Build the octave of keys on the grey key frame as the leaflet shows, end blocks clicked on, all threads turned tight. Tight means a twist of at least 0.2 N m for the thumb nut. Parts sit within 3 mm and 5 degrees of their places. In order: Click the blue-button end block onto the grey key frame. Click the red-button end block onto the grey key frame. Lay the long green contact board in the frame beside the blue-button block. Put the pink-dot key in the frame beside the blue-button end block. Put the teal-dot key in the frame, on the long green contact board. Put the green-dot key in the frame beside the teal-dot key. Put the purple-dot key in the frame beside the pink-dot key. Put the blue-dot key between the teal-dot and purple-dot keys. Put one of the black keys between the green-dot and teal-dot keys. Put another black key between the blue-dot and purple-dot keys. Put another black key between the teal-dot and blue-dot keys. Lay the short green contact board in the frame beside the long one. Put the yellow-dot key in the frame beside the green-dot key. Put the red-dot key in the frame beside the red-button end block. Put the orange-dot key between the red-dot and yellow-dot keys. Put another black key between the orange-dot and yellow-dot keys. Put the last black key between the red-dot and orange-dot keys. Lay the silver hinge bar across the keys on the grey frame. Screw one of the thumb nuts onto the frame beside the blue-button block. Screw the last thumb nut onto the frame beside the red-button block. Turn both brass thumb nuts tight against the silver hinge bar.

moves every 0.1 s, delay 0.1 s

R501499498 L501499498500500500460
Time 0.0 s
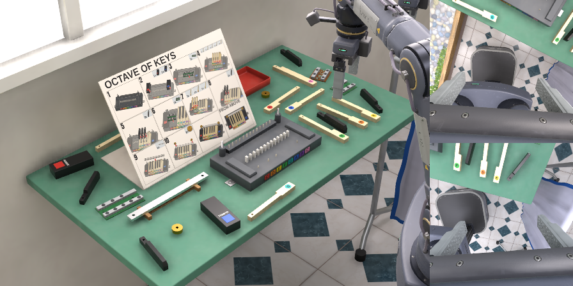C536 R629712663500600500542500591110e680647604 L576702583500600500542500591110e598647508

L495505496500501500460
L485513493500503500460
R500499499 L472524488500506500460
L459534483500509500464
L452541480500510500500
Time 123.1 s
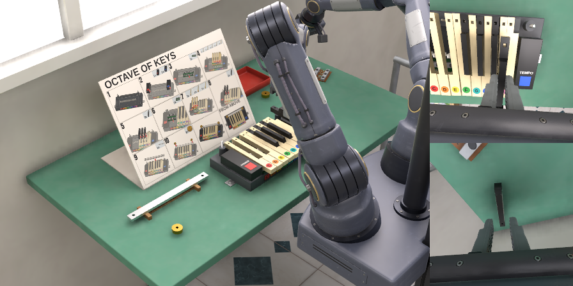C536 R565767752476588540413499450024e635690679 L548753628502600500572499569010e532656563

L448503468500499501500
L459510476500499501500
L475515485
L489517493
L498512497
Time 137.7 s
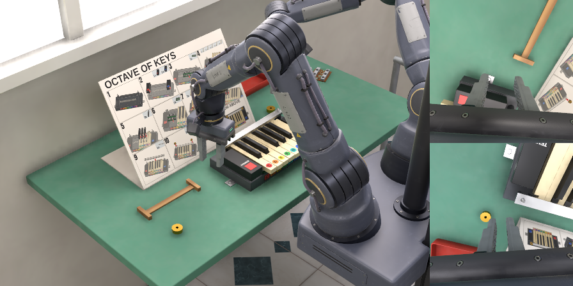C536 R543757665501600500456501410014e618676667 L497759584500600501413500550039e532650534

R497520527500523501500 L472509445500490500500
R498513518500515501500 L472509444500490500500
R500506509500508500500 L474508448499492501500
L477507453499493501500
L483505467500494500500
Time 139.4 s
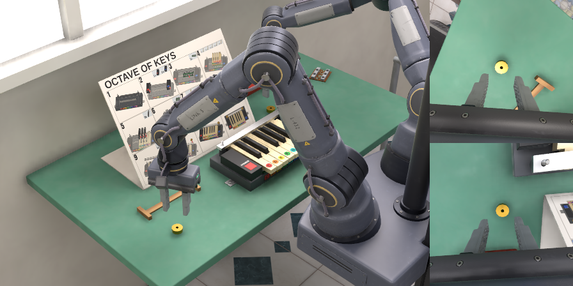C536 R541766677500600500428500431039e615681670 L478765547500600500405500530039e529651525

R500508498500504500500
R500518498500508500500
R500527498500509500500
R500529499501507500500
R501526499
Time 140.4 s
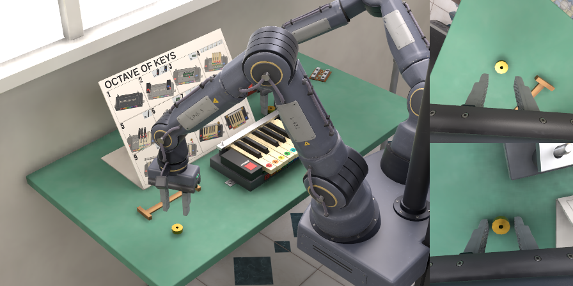C536 R541781677500600500420500440039e611687672 L478765547500600500405500530039e529651525

R501500500500500500475
hold
hold
hold
hold
hold
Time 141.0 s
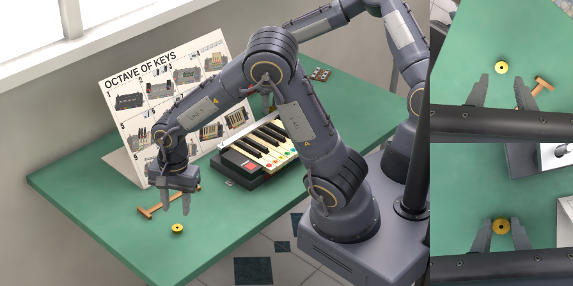C536 R541781677500600500420500440025e611687672 L478765547500600500405500530039e529651525

R501497500
R501486500
R501473498500498500500
R502463488500490500500
R504459477500480500500
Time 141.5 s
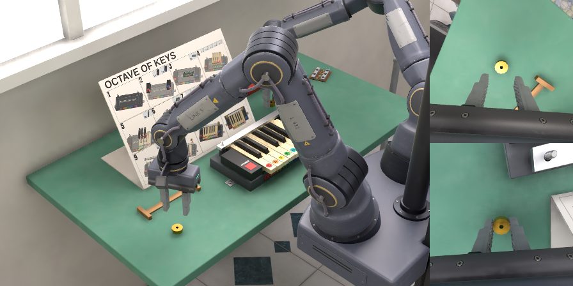C536 R541772675500600500424500435025e614682670 L478765547500600500405500530039e529651525

R505456465500468500500e513482492
R506457458500461500500
R507469458500463499500
R506482463499471499500
R504499476499482499500
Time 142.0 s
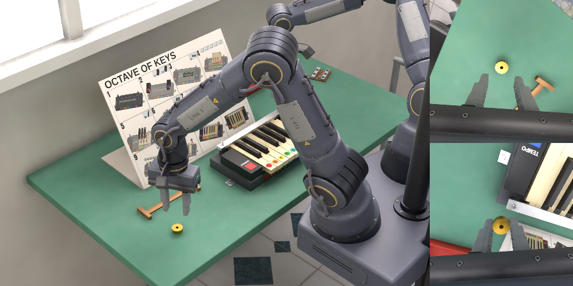C536 R544755658500600501468501405025e619675666 L478765547500600500405500530039e529651525

R503509487499491500500
R502510495
hold
hold
hold
R501505500 L501509499
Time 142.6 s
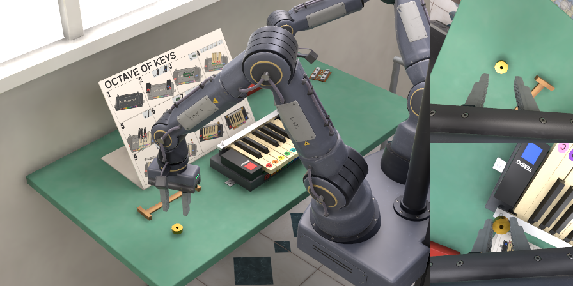C536 R544757653500600499480500402025e618675666 L478765547500600500405500530039e529651525

R501511500501499500500 L501520499
R501513500 L501529499
R501510499 L501530499
R501508500 L501524500
R501507500 L501517500
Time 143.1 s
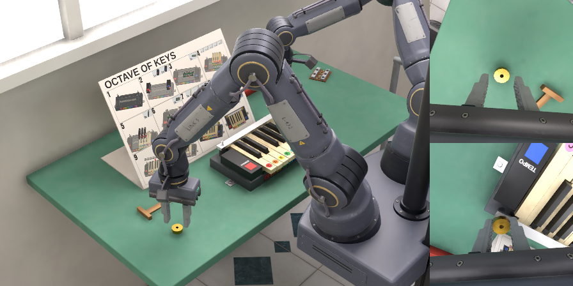C536 R544763653500600500481500402025e616677667 L478778547500600500405500530039e520656531

L501509500
hold
R501500500
hold
L500499499500499500476
hold
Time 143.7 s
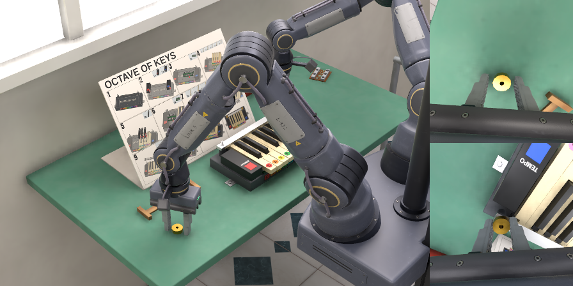C536 R544764653500600500481500402024e616677667 L478781547500600500405500530039e519657532

hold
L501499500
hold
hold
L501497500
L501487500
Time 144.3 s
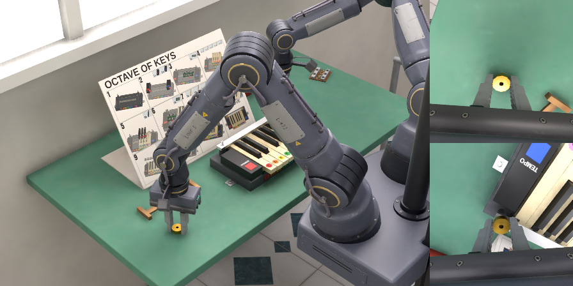C536 R544764653500600500481500402024e616677667 L478781547500600500404500529025e519657532

L502476502
L505466510500499500500
L509462521499496500500
L516465539499492500500
L522473554500490500500
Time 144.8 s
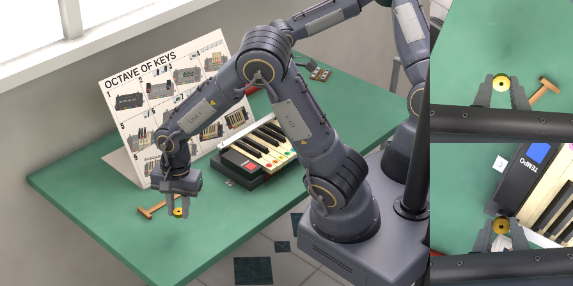C536 R544764653500600500481500402024e616677667 L480766553500600500403500525025e529651529

L525478561500489500500
L526479562500488500500e505498516
L527481564500488500500
L526484562500488500500
L527485564501488500500
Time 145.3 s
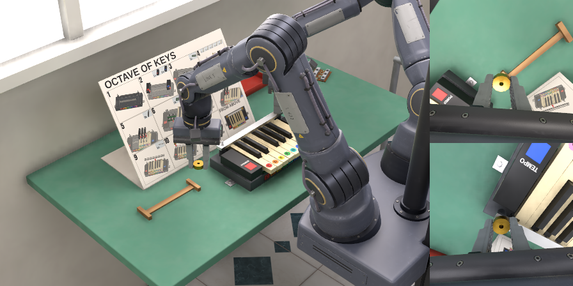C536 R544764653500600500481500402024e616677667 L492756582500600499400500507025e532650536

L525487561501488500500
L522495552501490500500
L518505541500492500500
L511513524
L504516509501498500500
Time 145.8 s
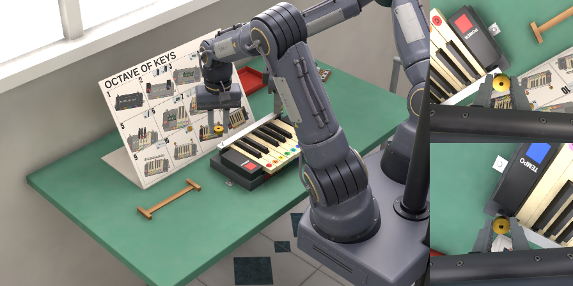C536 R544764653500600500481500402024e616677667 L504754613500600499401500487025e534653556

L501512501
hold
hold
hold
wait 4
L501507498
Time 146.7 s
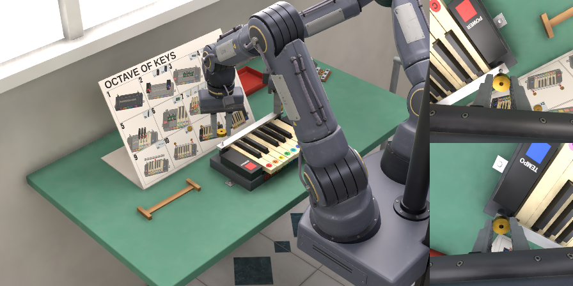C536 R544764653500600500481500402024e616677667 L504758614500600500401500486025e534653557

L502514498500501500500
L502516498
L501513499
hold
L501501499
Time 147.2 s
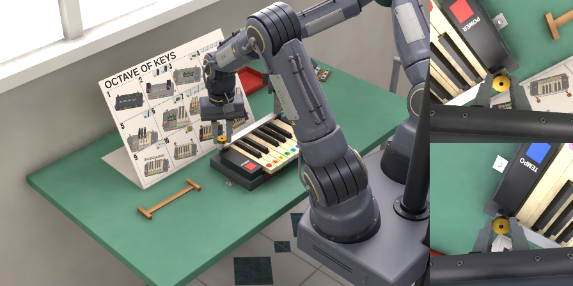C536 R544764653500600500481500402024e616677667 L505764613500600500401500487025e532655560

hold
hold
R501500500500524500500 L500500499500524500500
R501500500500548501500 L500500499500548500500
R501500500500560501500 L500500499500559500500
R502500500500560500500 L500500499500559500500e483506490
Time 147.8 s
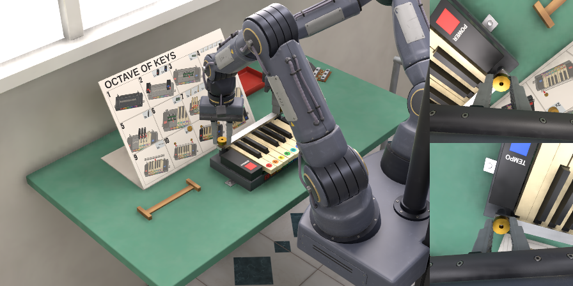C536 R544764653500600500442500419024e615674664 L505764613500600500405500530025e529656558

R502500500500560500500 L500500500500560500500
R502500500500561500500 L500500500500560500500
R502500500500559500500 L500500500500558500500
R502500500500560500500e496491489 L500500500500559500500
R501500500500559500500 L500500500500559500500
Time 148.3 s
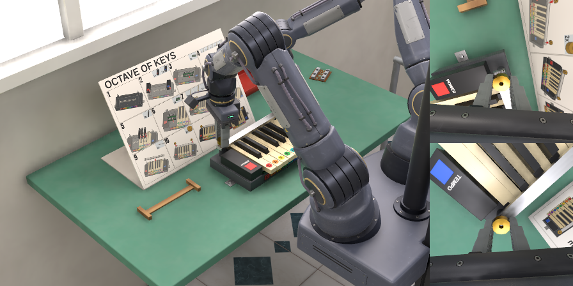C536 R545764653500600500400500503024e614668658 L505764613500600500471500596025e523658554

R501500500500560500500 L500501500500560500500
R501500499500560500500 L500501500500559500500
R501500499500560500500 L500501500499559500500
R501500499500560500500 L500501500499560500500e484510493
R501500499500559500500 L500501500500559500500
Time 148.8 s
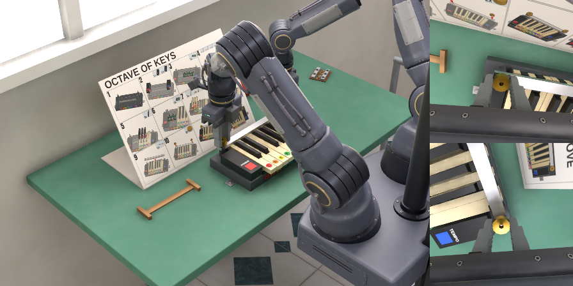C536 R545764653500600500464500593024e610663650 L505764613500600499577501564025e515662549

R501500499500560500500 L500501500500559500500
R501500500500560500500 L500501500500560500500
R501500500500559500500 L500501500500560499500
R501500500500559500500 L500501500500559500500
R501500500500560500500 L501500500500560500500
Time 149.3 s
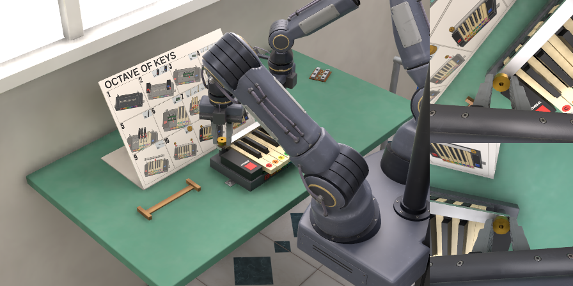C536 R545764652500600500565500576024e607659642 L505764613500600500593500463024e509666546

R501500500500560500500e493496487 L501500500500560500500e486513494
R501500500500560500500 L501500500500560500500
R501500500500560500500 L501500500500560500500
R501500500500559500500 L501500500500559500500
R501500500500560500500 L501500500500560500500
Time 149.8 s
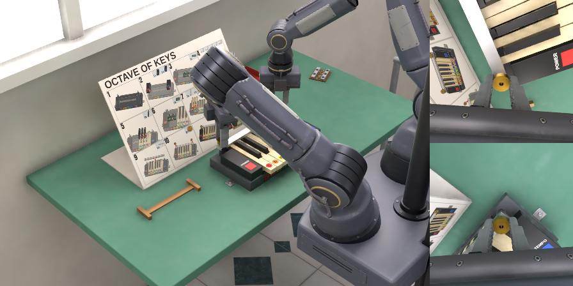C536 R544764652500600500598500479024e603656634 L505764613500600500511500401024e503672543

R501500500501559500500 L501500500500560500500e487516496
R501500500500559500500 L501501500500560500500
R501500500500558500500 L501501500500558500500
R501500500501560500500 L501501500499559500500
R501500500500557500500 L500501500499556500500
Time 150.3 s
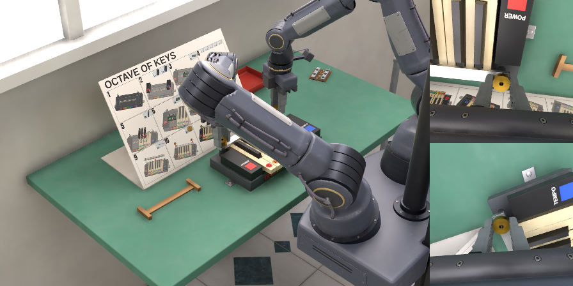C536 R544764652500600500538500408024e599656626 L505764613500600500424500434024e498678540

R502501500500553500500e484503476 L501501499500553500500e486521496
R501500500501536500500e485503477 L500501499500537500500e486522496
R501500500500516500500 L500500499500517500500
R501500500500503500500
hold
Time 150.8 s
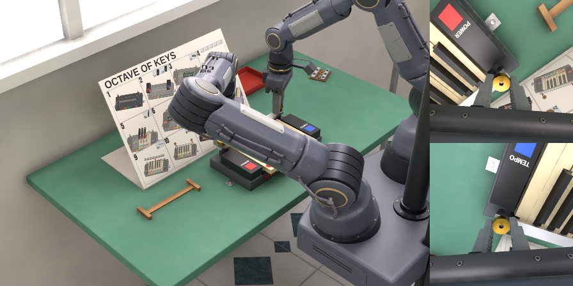C536 R544764653500600500465500406024e594656616 L505764613500600500400500503024e493686539

R502500500500500500510 L500501500500499500510
R502500500500500500507 L500501500500499500507
hold
L501500499
R501500500500499500500
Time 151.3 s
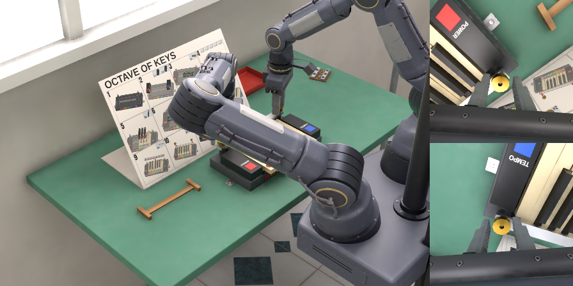C536 R545764653500600500465500406031e593656616 L504765613500600500400500503031e493686539

R501499499500483500500 L502498500500483500500
R500499499500461500500 L501499500500461500500
R501498500500447500500 L501498500500447500500e507489504
R501498500500443500500 L502498500500443500500
R501499500500442500500 L501499500500442501500
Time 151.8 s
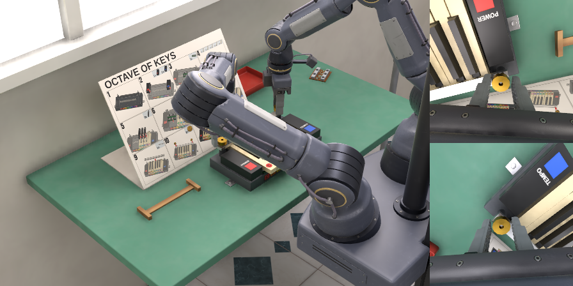C536 R544764653500600500532500405031e597655623 L505764613500600500420500440031e496681540

R501500500500443501500 L501499500500443501500
R501500499500443500500 L501499500500443500500e509489504
R501499499500442500500 L501499500500442500500
R501499499500443500500 L501499499500443500500
R502499500500442500500 L501499500500441500500
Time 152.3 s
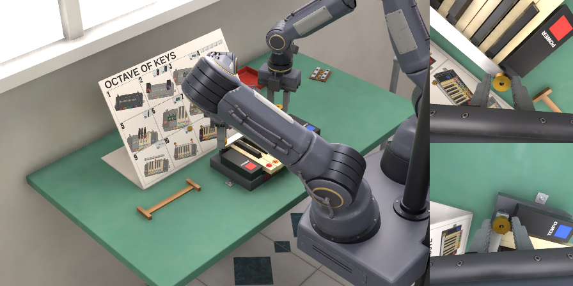C536 R544764652500600500598500481031e602656632 L505764613500600500513500401031e502674542

R501499500500444500500 L501500500500443500500e509491505
R501499500500443500500 L501500500500443501500
R501500500500442500500 L501499499500442501500
R502500499500443500500 L501498499500443500500
R501500499500443500500 L501499499500443500500
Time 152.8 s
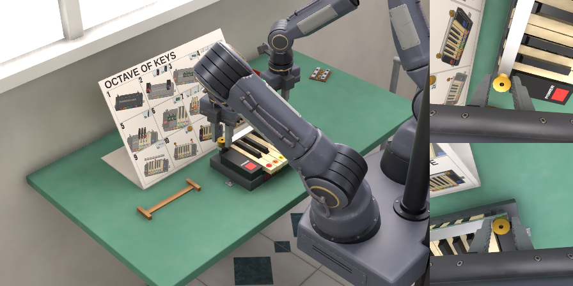C536 R545764653500600500566500575031e607658641 L505764613500600500592500461031e508668545

R501499500500443500500 L500500500500443500500e508493506
R501499500500442499500 L501500500500442500500
R501500500500442499500 L501499500500441500500
R500500500500443500500 L501499499500443501500
R501500500500443500500 L500499499500443501500
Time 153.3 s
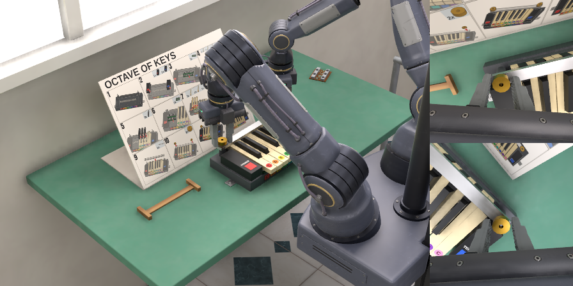C536 R545764653500600500478500598031e609661647 L505764613500600500585500552031e512664548

R501499499500443500500 L501499499500443500500e508495506
R501499499500443500500 L501499500501443500500
R500499500500442500500 L501499500500443501500
R500500500500443500500 L501499499500444500500
R501500500500443500500 L501499500500442500500
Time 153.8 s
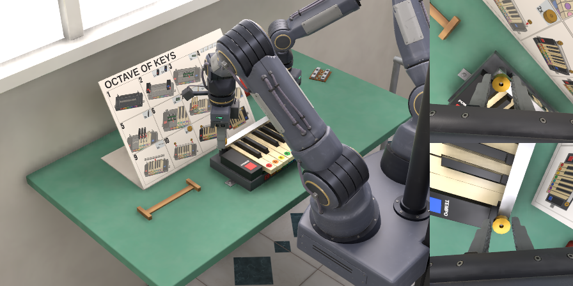C536 R545764653501600500402500520031e612666656 L505764613500600499488501599031e519660552

R501499499500442501500 L500500499500442501500
R501499499500443500500 L501500499500443501500
R500500499500442500500 L501499499501442501500e510496506
R500500499500443500500 L501499499501443500500
R500499499500444500469 L501499499500444500469
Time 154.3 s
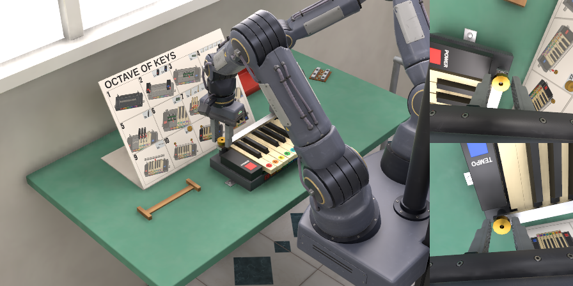C536 R545764653500600500426500433031e614670661 L505764613500600500413500549031e525657555

R501499499500458500500e503512512 L501499499500458500500
R501500500500480500500 L500499500500481501500
R501500500 L500500499500496500500
L500500500500500500500
hold
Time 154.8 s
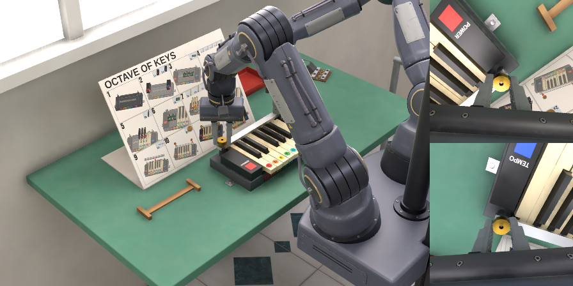C536 R545764653500600500465500406024e615675665 L505764613500600500400500503024e528656557

R500499500500501500500 L500500500500501500500
R500499500500518500500 L500500499500517500500
R501499500501541500500 L500500499500540500500
R501500500501555500500 L500500500500555500500
R501500501500560500500 L500500500500560500500
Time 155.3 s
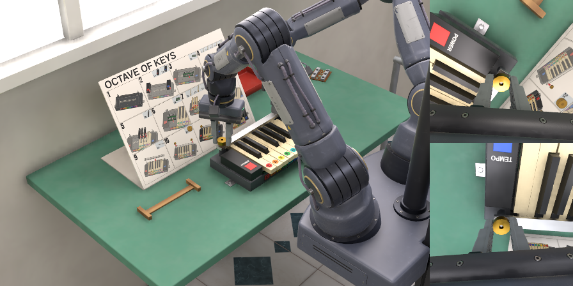C536 R545764652500600500426500433024e615672662 L505764613500600500413500548024e525657555

R501500501500560500500 L500500500500560500500
R501500501501560500500 L500500500500560500500e484508491
R501500501501559500500 L500500500500559500500
R501500501501560500500 L500500500500560500500
R502500500501559500500 L500500500499559500500
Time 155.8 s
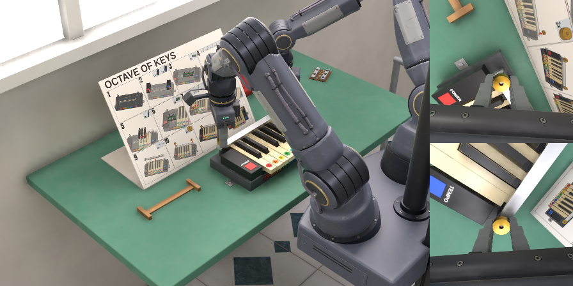C536 R544764652500600500406500533024e612666655 L505764613500600500502500600024e518660551

R502500500500559500500 L500500500499559500500
R502500500500561500500 L500500500500560500500
R502500500500560500500 L500500500500559500500e485510494
R502500500500560500500 L500500500499560500500
R502500500500559500500 L500500500499559500500
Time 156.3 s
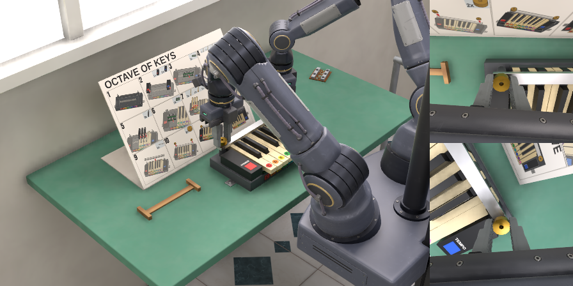C536 R544764653499600500474500597024e610662649 L505764613500600500583500556024e513663548

R502500500500560500500 L500500500500559500500
R502500500500559500500 L500500500500559500500
R502500499500559500500 L500500500500559500500e486513494
R502500499500558500500 L500500500500559500500
R501500499500559500500 L500500500500559500500
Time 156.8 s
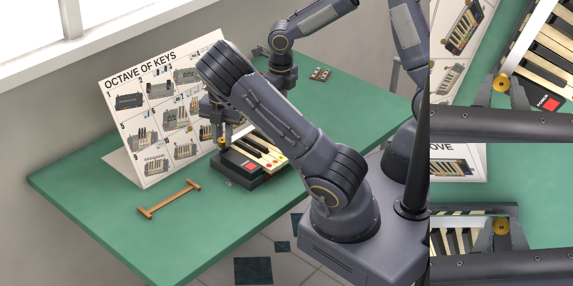C536 R544764653500600500579500561024e606658639 L505764613500600500583500444024e506669544

R501500499500560500500 L500500500500560500500
R501500499500560500500 L500500500499560500500e486515496
R501500499500560500500 L500500500499560500500
R501500499500558500500e492498486 L500500500500559500500
R501500499500559501500 L500500500500560500500
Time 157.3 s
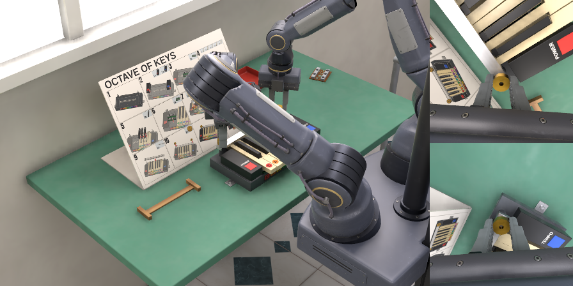C536 R545764653500600500595500468024e602656631 L505764613500600500501500400024e501674542

R501500499500559501500 L500500500500559500500
R501500500500559500500 L500500500500559500500e488517497
R501500500500558500500 L500500500500559500500
R501500500500558500500 L500500500499558500500
R500500500500546500500 L500500500499546500500
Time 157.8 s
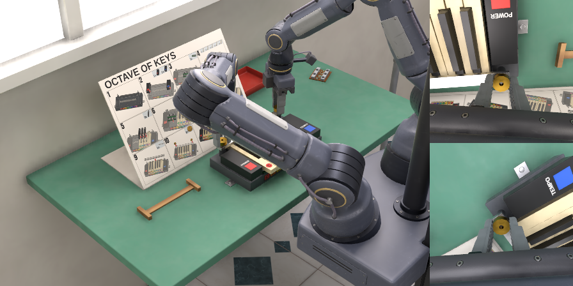C536 R545764653500600500507500400024e596656620 L505764613500600500408500461024e495683539

R500500500500526500500 L500500500500526500500
R500500500500513500500 L500500500500513500500
R501500500500510500500 L500500500500510500500
R501500500500510500500 L500500500500510500500
R501500500500509500500 L500500500500510500500e496507500
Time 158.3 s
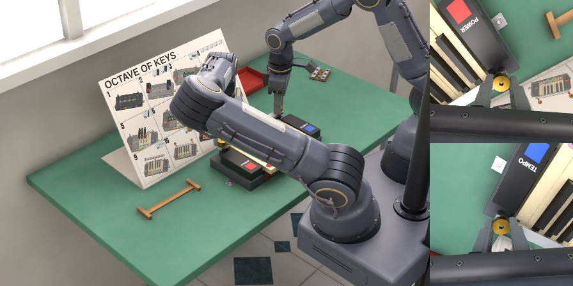C536 R545764653500600500477500403024e594656617 L505764613500600500400500491024e494684539

R501500500500509500500 L500500500500510500500
R501500500500510500500e494502491 L501501500500509500500e491517499
R501500500500510500500 L501501500500510500500e483535498
R500500500500510500500e492504488 L502501500500510500500e476559499
R501500500500510500500 L502501501500510500500e475583504
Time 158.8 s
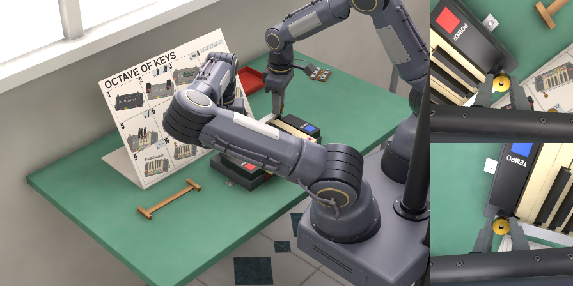C536 R545765653500600500458500409024e591657612 L505764613500600500401500511024e487699538

R501500500500509500500e492504489 L501500501500507500500e482599514
R501500501500506500500 L500500500e492575514
Le499536507
hold
hold
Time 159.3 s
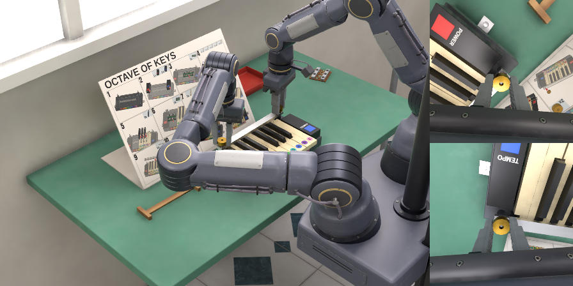C536 R545765652500600500450500413024e589658609 L505764613499600499402500518024e482727542

R501500500500500500510 L500501500500499500510
R501500500501500500507 L500501500500499500507
hold
hold
hold
R501499500 L502499499
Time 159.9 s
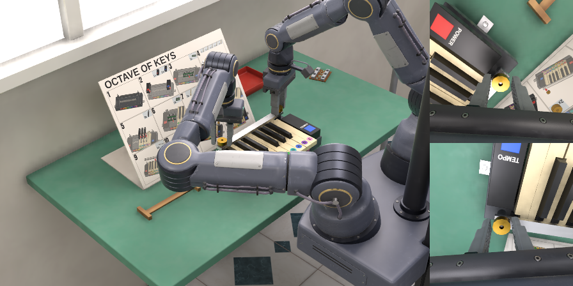C536 R544765653500600501450501413031e589658609 L504765613499600499402500517031e482727542

R501499500500498501500 L502498499500499500500
R501499500499481500500e499500501 L502499500500481500500e500479495
R501499499500459500500 L501499500500459500500e502453490
R501499499500446500500 L501498500500445500500
R502499500500442500500 L501498500501442500500
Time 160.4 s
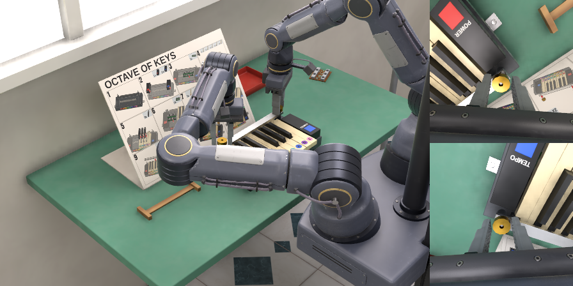C536 R544765652500600501487501401031e591657612 L504765613500600499402499479031e483714539

R501500501500443500500 L502500500501443500500
R501499500500443500500 L501499499500442500500e502489498
R501499499500442500500 L501499500500442500500
R501499499500442500500 L501499500500442500500e502491500
R501500499500442500500 L501499500500442501500
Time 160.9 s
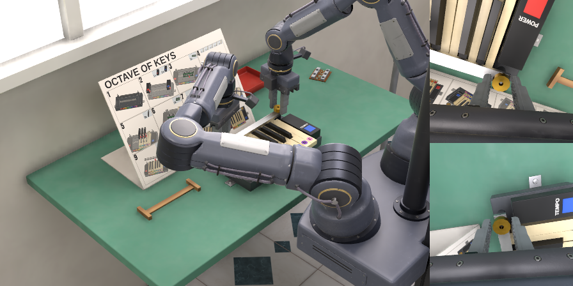C536 R544765652500600501579500439031e598656623 L505765613500600500469500405031e484708538

R501499500500443500500 L501499500500442500500e503490501
R502499500500442500500 L501499500500442500500
R501499500500442500500 L501499499500442500500e503490501
R501500499500442499500 L501499500500442500500
R501500500500443499500 L501500500500443500500e503490501
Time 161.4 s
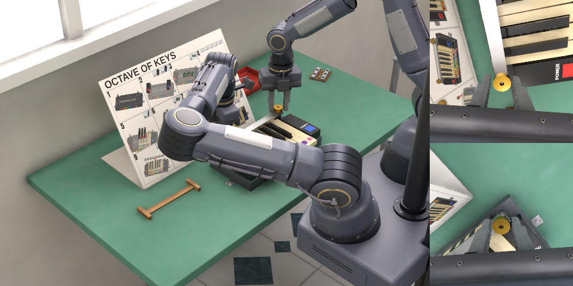C536 R545764652500600500593500538031e603656633 L505764613500600500567500426031e486701538

R502499500500443500500 L501499500500442500500
R501499500500443500500 L501499499500443500500e504489501
R501499500500443500500 L501499500500443500500
R501500500500442500500 L501500500500442500500e505488502
R501500500500443500500 L501499500500443500500
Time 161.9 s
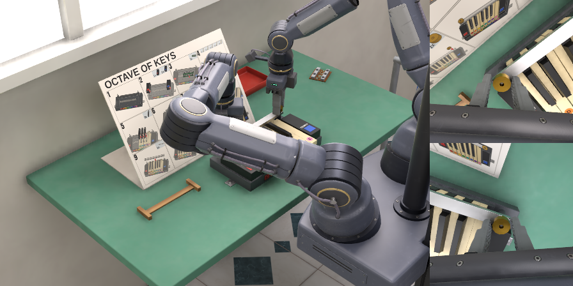C536 R545764653500600500524500597031e606658640 L505765613500600500599500511031e488696538

R501500499500443500500 L501499499500442500500e506488501
R501499500500443500500 L501499499500442501500
R501499500500443500500 L501499500500443500500e506488502
R501500500500442500500 L501499500500443500500
R501500499500442500500 L501500499500442500500e506488503
